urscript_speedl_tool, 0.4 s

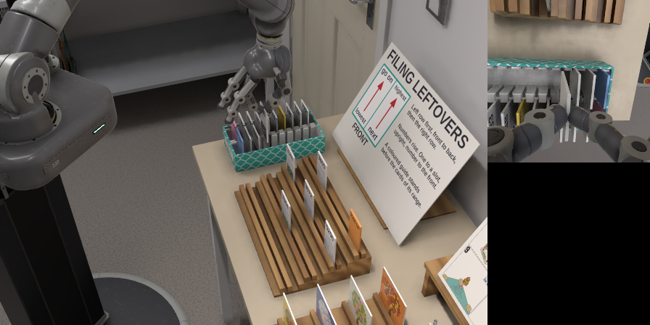R -1 994 1323, -10 99 -3, -96 -11 -27, 0, tips 0 -13 175, 30 95 176, 0 9 178, -30 98 175. Base. Camera 1946, -3 67 75, 100 5 0

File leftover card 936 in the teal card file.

speedl(in_tool([0.012, -0.005, 0.043, 0.00, 0.00, 0.00]), a=5)
rq_move(255)
set_thumb([0.000, 0.000, 0.000])
set_index([0.000, 0.000, 0.000])
set_middle([0.000, 0.000, 0.000])
set_ring([0.000, 0.000, 0.000])
set_base([0.000, 0.000, 0.000])
